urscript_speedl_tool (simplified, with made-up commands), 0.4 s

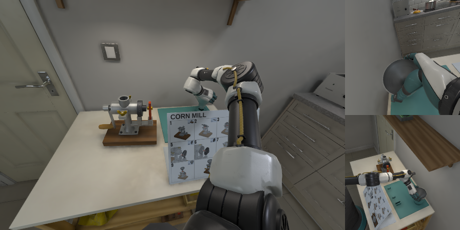R 251 401 741, 11 69 72, 99 2 -16, 96, tips 14 -17 120, 22 115 119, 4 115 121, -13 108 121, -28 105 102. Base. Head -52 34. Camera 549, 5 62 78, 100 -8 0

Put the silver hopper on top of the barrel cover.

speedl(in_tool([-0.030, -0.075, -0.126, -0.30, 0.02, 0.76]), a=5)
rq_move(0)
set_thumb([0.001, -0.005, -0.001])
set_index([-0.003, -0.001, 0.000])
set_middle([0.001, -0.003, 0.002])
set_ring([0.003, -0.003, -0.001])
set_little([0.000, 0.000, 0.000])
set_base([0.000, 0.000, 0.000])
set_head([0.00, 0.00])
